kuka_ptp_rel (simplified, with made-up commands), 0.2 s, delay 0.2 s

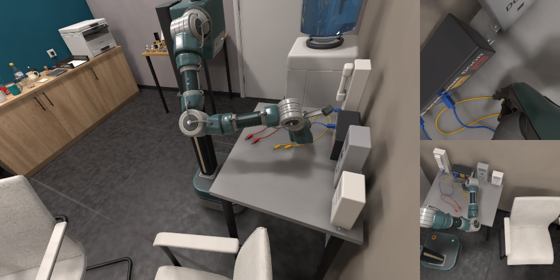R joints 12 40 -11 96 68 -77 96, 513 -191 70, 11 92 -38, 29 -39 -87, 72, tips 15 -12 123, 15 106 124, 7 44 74, -10 40 66, -22 39 60. Torso joints 749. Base. Camera 473 -906 624, -38 67 -64, 92 36 -17

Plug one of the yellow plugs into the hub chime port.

PTP_REL {A1 3.07, A2 1.66, A3 -2.69, A4 -1.66, A5 0.44, A6 -2.32, A7 -10.18}
GRIP(48.6)
SET_thumb({thumb_x 0.1, thumb_y 9.2, thumb_z -1.4})
SET_index({index_x 0.0, index_y -11.2, index_z -4.2})
